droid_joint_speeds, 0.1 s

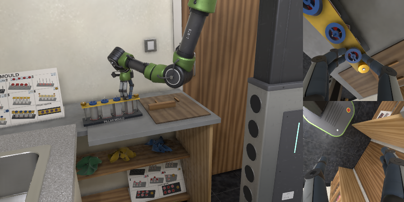R joints -37 -42 129 -4 -109 -2, 179 -159 904, 26 16 -95, 72 62 30, 126, tips 0 -75 146, 12 74 147, -12 74 147. L joints 46 13 93 39 -95 109, 462 514 980, 0 0 -100, 84 -54 0, 36, tips 0 28 145, 12 -25 147, -12 -26 147. Torso joints 757. Base. Camera -814 583 1384, 93 -14 -33, -17 -98 -6

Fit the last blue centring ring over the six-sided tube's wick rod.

[0.00, 0.00, 0.00, 0.00, 0.00, 0.00, 0.00, 0.000, 0.000, 0.000, 0.000, 0.000, 0.000, 0.000, 0.000, 0.000, 0.00, 0.00, 0.00, 0.00, 0.00, 0.00, 0.63, 0.000, 0.052, 0.000, 0.000, -0.057, 0.000, 0.000, -0.057, 0.000, 0.000, 0.000, 0.000, 0.00]
